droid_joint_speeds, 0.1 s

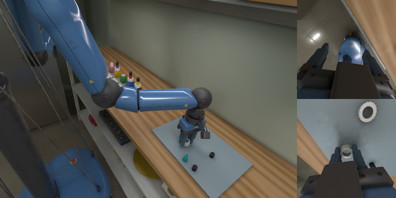R joints 35 16 81 0 -96 -111, 452 -480 36, 0 -1 -100, 97 -25 0, 33. L joints 58 -12 127 0 -113 -17, 227 448 116, 2 4 -100, 66 -75 -1, 94. Torso joints 784. Base. Camera 9 -704 555, 55 61 -57, 78 -61 10

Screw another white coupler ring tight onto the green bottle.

[-0.40, -0.27, 0.61, 0.07, -0.36, -0.34, 0.71, -0.02, -0.01, 0.02, -0.01, 0.00, 0.01, 0.00, 0.000, 0.000, 0.000, 0.00]
